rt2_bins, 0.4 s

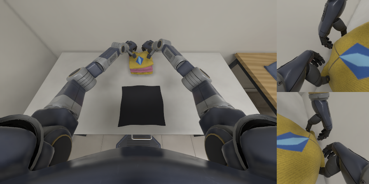R 787 -72 897, 41 -2 -91, 64 71 27, 40, tips 15 19 125, 21 74 125, 4 74 125, -13 74 122, -28 77 109. L 792 46 895, 41 -2 -91, -76 55 -35, 45, tips 15 -14 124, 21 -74 126, 4 -74 126, -12 -74 122, -27 -77 109. Base. Head 0 60. Camera 102 0 1414, 50 0 -87, 0 -100 0

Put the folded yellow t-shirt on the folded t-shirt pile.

0 131 126 145 128 128 128 150 128 129 128 128 128 128 128 128 128 128 128 128 128 128 128 130 130 145 128 128 128 145 127 124 128 128 128 128 128 128 128 128 128 128 128 128 128 128 128 128 128 128
